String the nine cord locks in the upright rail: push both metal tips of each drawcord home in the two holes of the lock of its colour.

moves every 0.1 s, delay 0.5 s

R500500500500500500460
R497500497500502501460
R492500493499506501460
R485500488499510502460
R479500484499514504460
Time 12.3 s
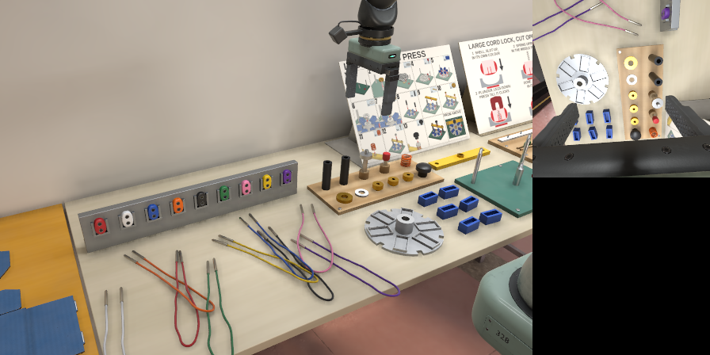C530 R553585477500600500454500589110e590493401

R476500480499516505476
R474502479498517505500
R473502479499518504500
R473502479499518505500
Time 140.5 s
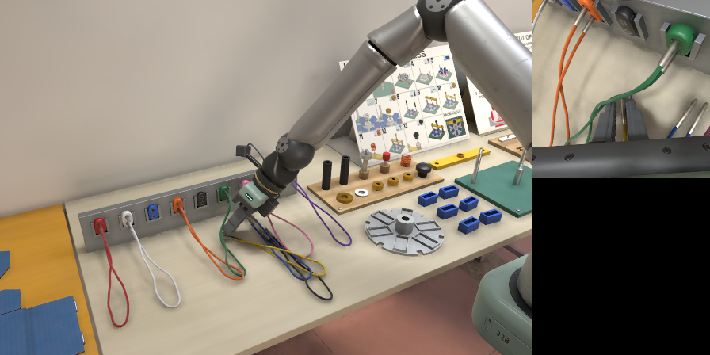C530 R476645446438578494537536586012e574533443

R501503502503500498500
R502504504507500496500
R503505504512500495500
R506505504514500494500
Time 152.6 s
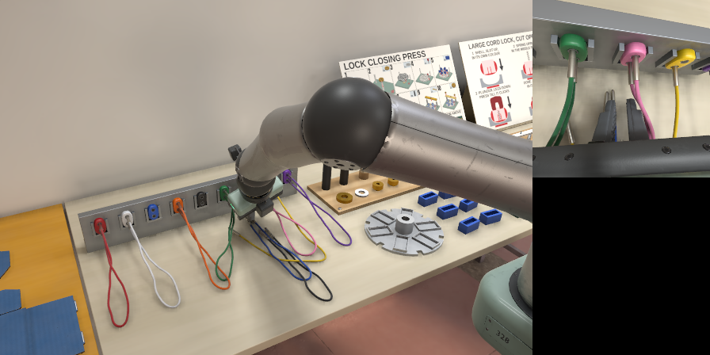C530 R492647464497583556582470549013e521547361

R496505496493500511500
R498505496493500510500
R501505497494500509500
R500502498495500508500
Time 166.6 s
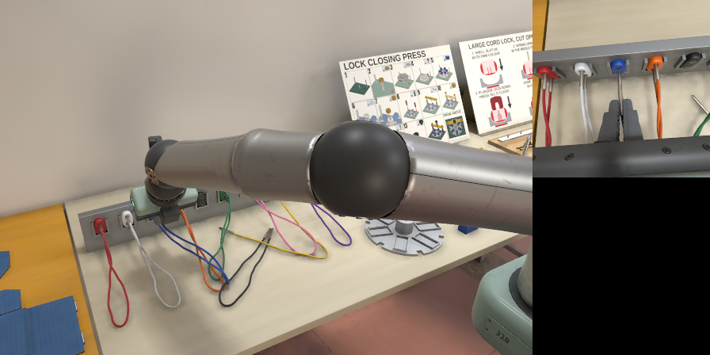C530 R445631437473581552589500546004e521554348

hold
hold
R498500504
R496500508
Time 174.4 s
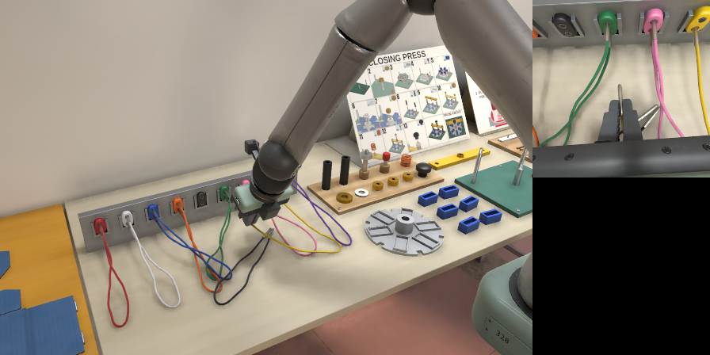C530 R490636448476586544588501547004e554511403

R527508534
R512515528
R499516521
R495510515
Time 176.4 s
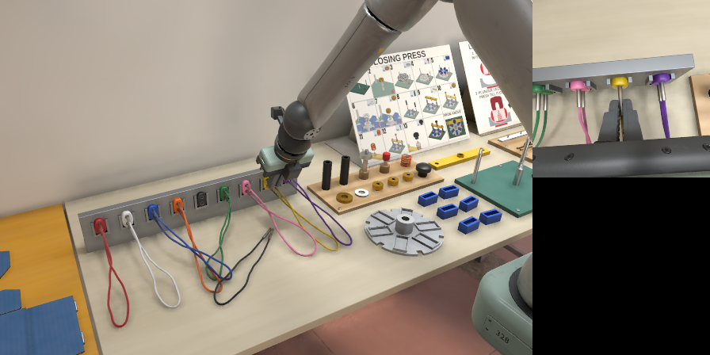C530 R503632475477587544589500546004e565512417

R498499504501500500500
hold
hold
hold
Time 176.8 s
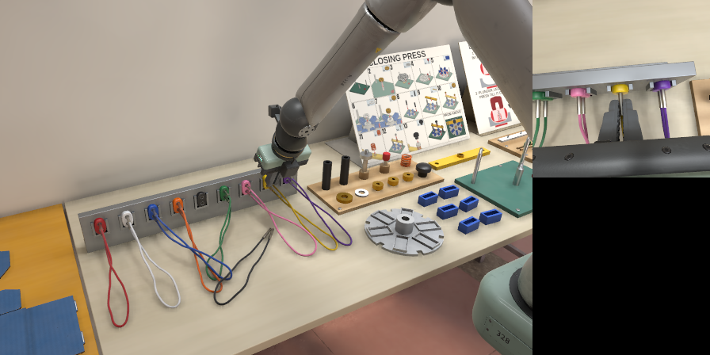C530 R501632477477587544589501546004e566513420

R499499501
R500499500
R500499499
hold
hold
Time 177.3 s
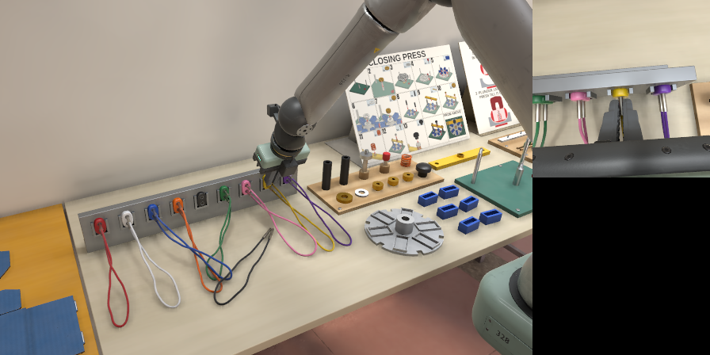C530 R501632477477587544589500546004e566513420

R500499499500500500510
R500499499500500500509
hold
hold
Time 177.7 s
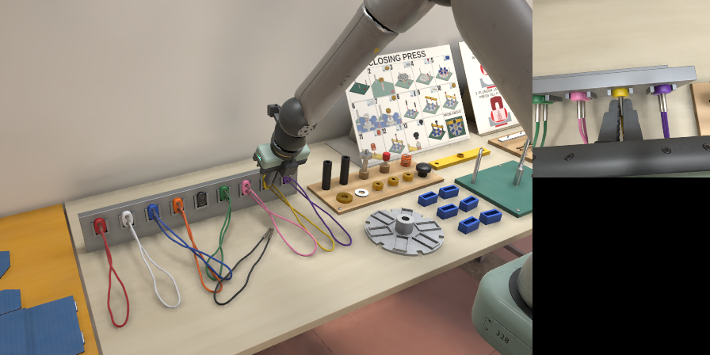C530 R501632477477587544589500546004e565513419

R500497499
R501490497500502500500
R500484489500507500500
R499482477500514500500
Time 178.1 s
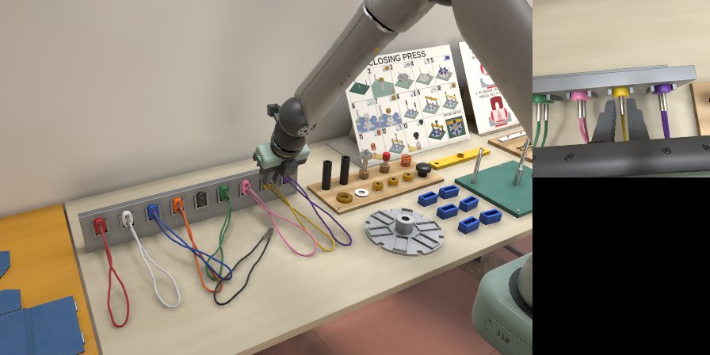C530 R501632477477587544589500546013e565513419

R496486466500520500500
R495493459500523500500
R494500455500524499500
R494506454500525499500
R495509459500522500500
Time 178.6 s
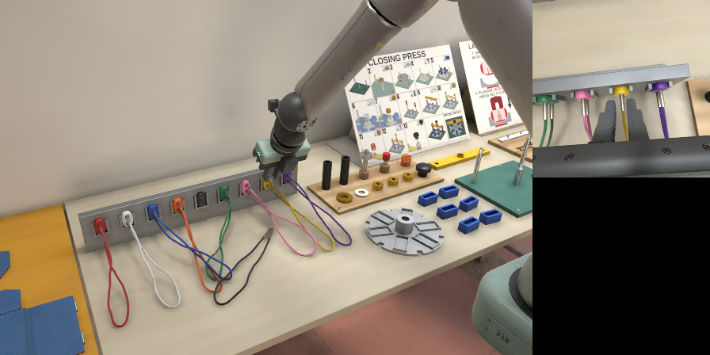C530 R501627473480587546592500539013e566509414

R496510468500518500500
R497509478500512500500
R498508486
R499504493
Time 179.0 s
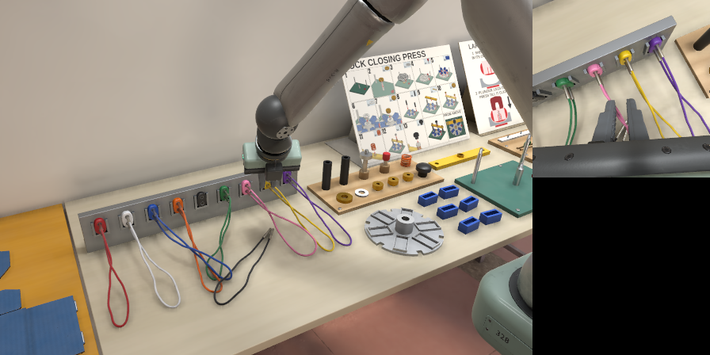C530 R499624455497587550600500505013e558509403

hold
hold
hold
R499508504
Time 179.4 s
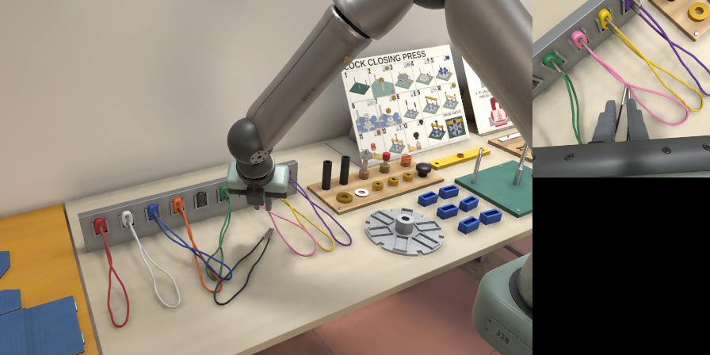C530 R497629442509587549598500482013e552512399

R499516508500501501500
R499521510501506506500
R500522510503511512500
R501522509505514516500
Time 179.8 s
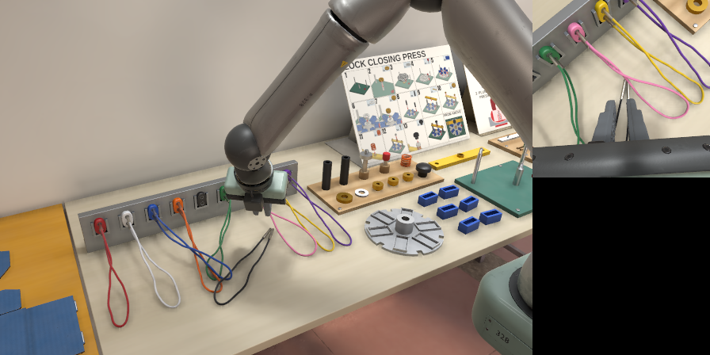C530 R497629441509587549598500482013e552512399

R501520508506515517500
R500516507504511512500
R499511506502506506500
R500510504
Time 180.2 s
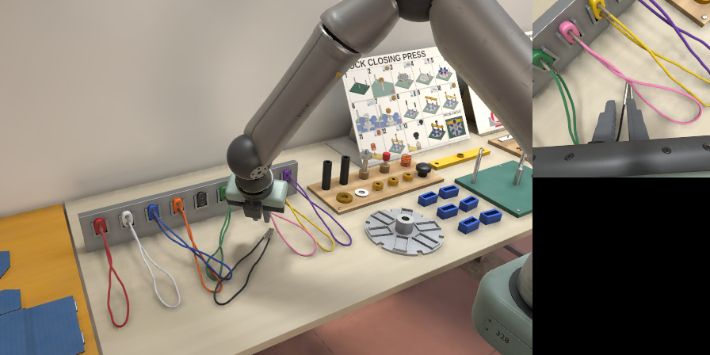C530 R497638445506586550596509473013e547516400

R500508501
R500505500
hold
R502503499499500497500
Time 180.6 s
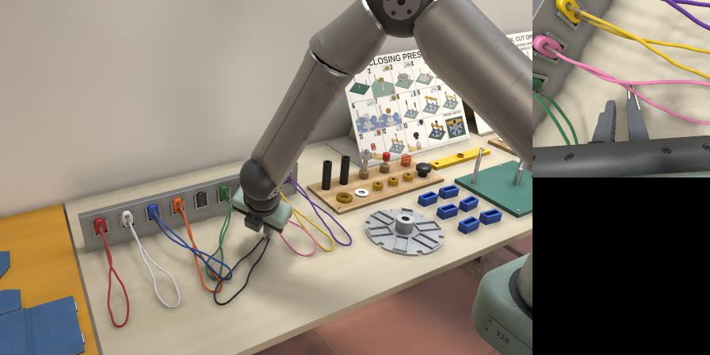C530 R497645449499583555587528459013e542520396

R504503498498500494500
R505504498496500491500
R505504498494500489500
R504504498494500489500
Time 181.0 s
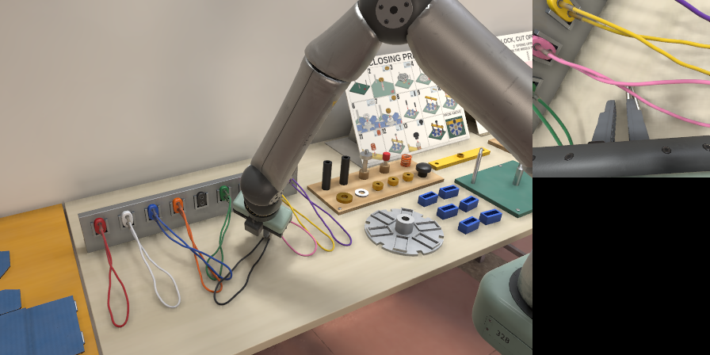C530 R497647449499583555587528459013e541521396

R501504498495500490500
R500502498496500492500
R500500499497500495500
R499501500498500497500
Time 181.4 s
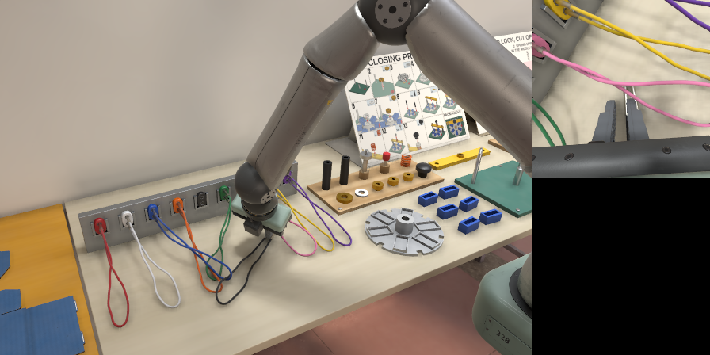C530 R499647448510585551589515457013e542523401

R498501501499500498500
R498501501
R500501501500500499500
hold
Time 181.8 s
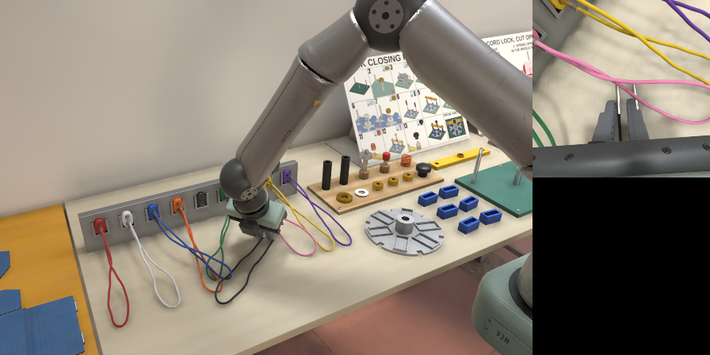C530 R499648447520587546590502457013e541526405

hold
R500501500500500500487
hold
hold
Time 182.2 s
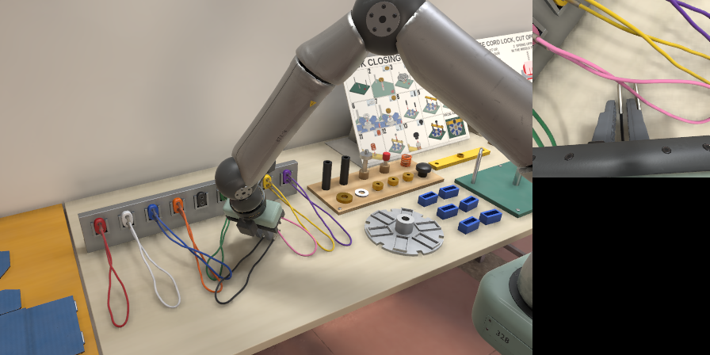C530 R498649448522587545590500457013e541527406

hold
R500500500
R498497498500498500500
R496493497500496500500
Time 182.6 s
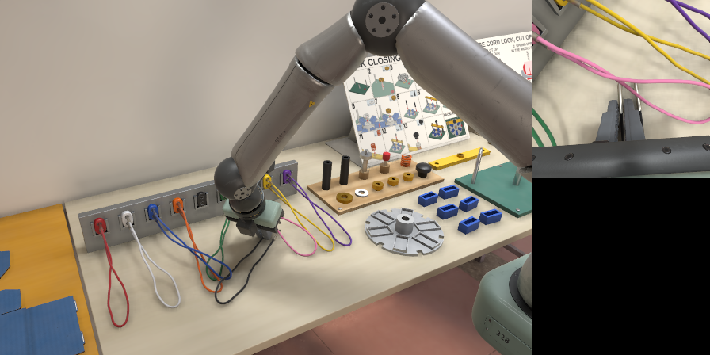C530 R498649448522587545590500457004e540527406

R495491496500489500500
R494491496500481500500
R492490496500476500500
R491488496500475500500
R491485495500477500500
R489480495500481501500
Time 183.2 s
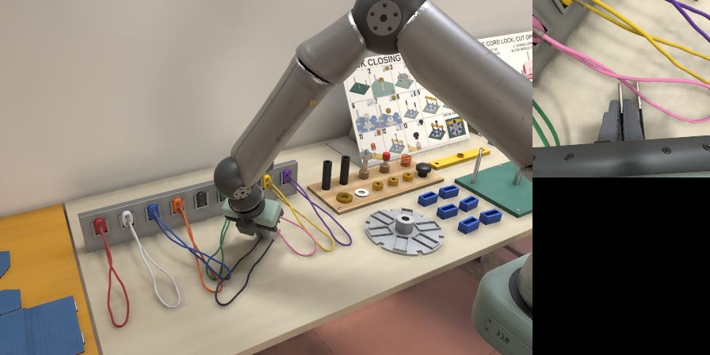C530 R497646447518587547594499465004e542525405

R488472498500487501500
R486465500500490500500
R475467500499488500500
R464476499500485499500
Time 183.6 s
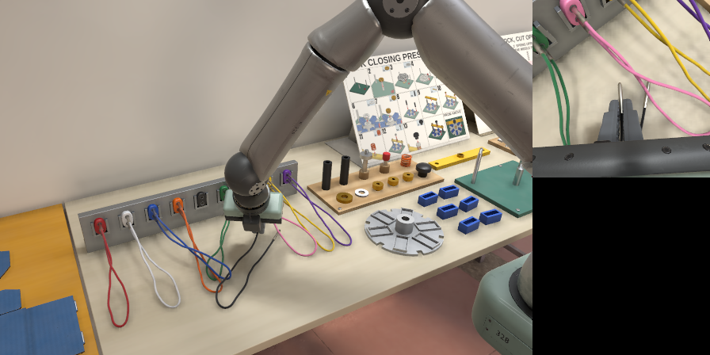C530 R494642445502586550600499496004e547518403

R461499502500483500500
R464520506500483500500
R474527512500486500500
R485523515500491501500
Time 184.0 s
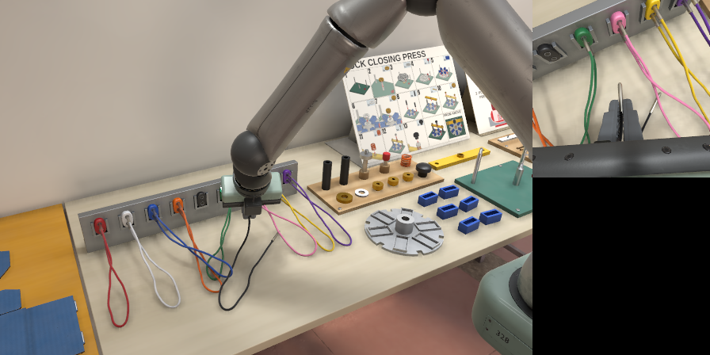C530 R488629444491587549598500517004e553512402

R492514516
R495507513
R496502508
hold
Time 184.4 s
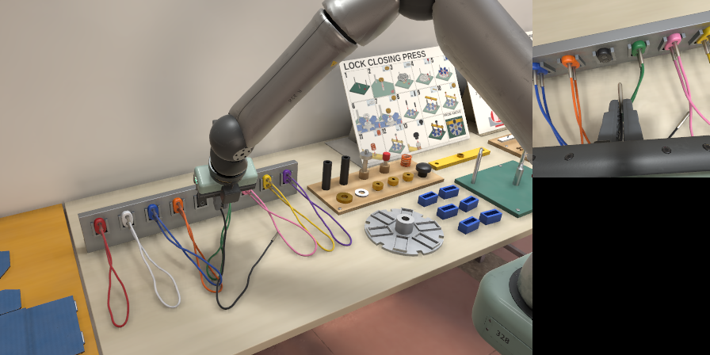C530 R472631446480587545591499541004e548520408

R499500501
hold
hold
hold
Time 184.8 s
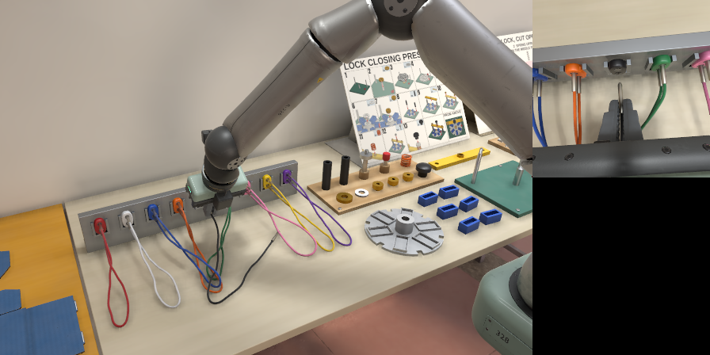C530 R468636452477587544589500546004e547524412

R498500504
R496499508
R496500509
R496500508
R496500508
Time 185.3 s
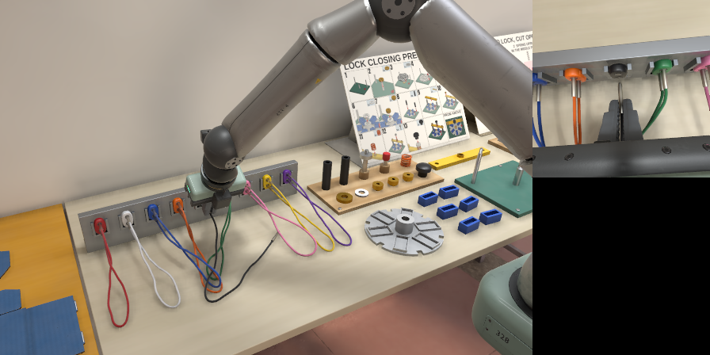C530 R468636452477587544589500546004e547524412

R496500509
R496500508
R496499509
hold
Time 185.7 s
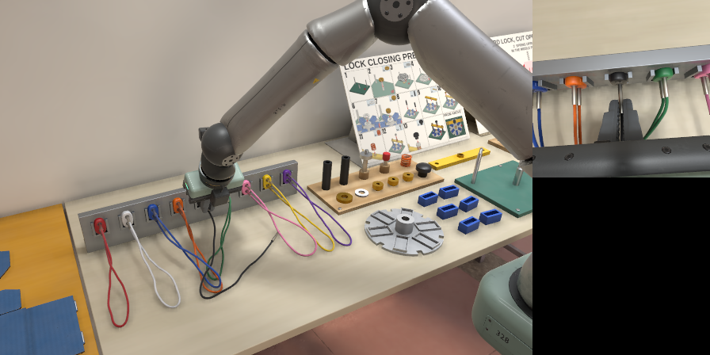C530 R466636455477587544589500546004e546526414

hold
R499499504
hold
hold
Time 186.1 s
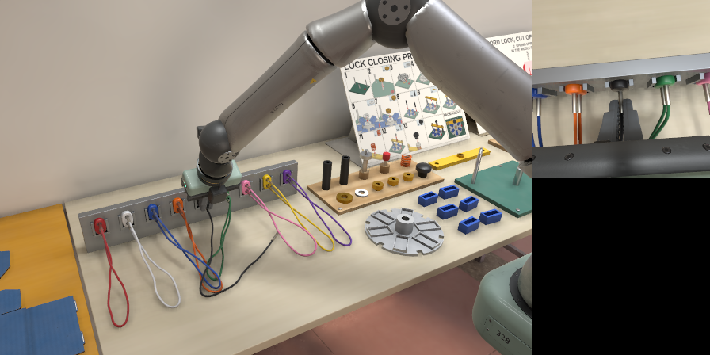C530 R465636457478587543589500546004e546527416

R500499502
R501499500
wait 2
R501499500500500500510
R501499500500500500508
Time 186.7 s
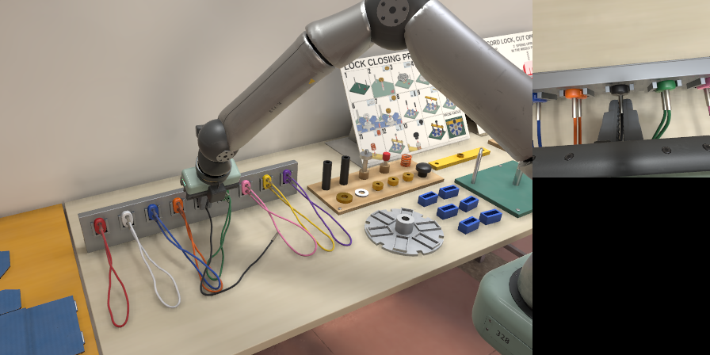C530 R465636458477587543589500546004e546528416

hold
hold
R500499499
R500494499
